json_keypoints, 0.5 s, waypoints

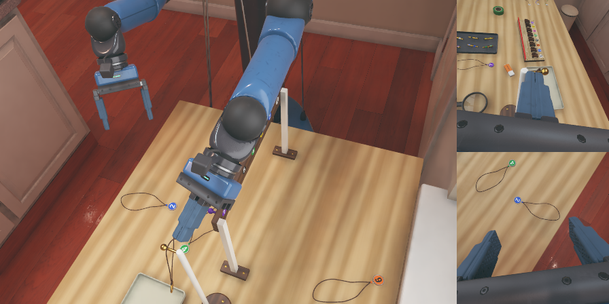R 559 -125 984, 48 24 -85, 60 -79 12, 94. L 834 152 1060, 80 -30 -53, -35 -94 0, 0. Base. Camera 1087 401 1701, -54 -28 -79, -32 94 -12
{"right": {"points": [502.1, -153.2, 1085.7, 525.2, -79.8, 977.4, 593.7, -170.0, 991.0]}, "left": {"points": [738.4, 187.5, 1123.8, 830.5, 142.7, 1060.4, 837.4, 161.4, 1060.3]}, "base": [0.0, 0.0, 0.000]}

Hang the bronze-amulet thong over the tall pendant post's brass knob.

{"right": {"points": [501.7, -153.0, 1086.1, 525.0, -79.7, 977.7, 593.5, -169.8, 991.5]}, "left": {"points": [735.4, 185.7, 1105.8, 826.7, 140.1, 1041.9, 833.8, 158.8, 1041.9]}, "base": [0.1, 0.0, 0.000]}
